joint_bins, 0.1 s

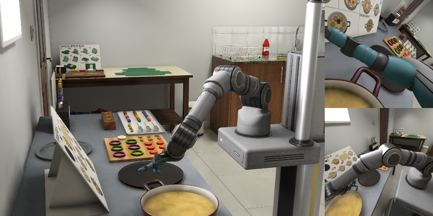R joints -40 61 4 60 -40 83 136, 498 242 890, 7 -6 -100, 20 -98 7, 53, tips 101 4 42, 19 68 88, 4 71 94. Torso joints 582. Base. Camera 749 1400 1424, -21 -95 -24, -98 22 0

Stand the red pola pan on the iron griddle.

127 135 128 122 128 127 130 169 128 128 128 128 128 128 128 128 128 128 128 128 128
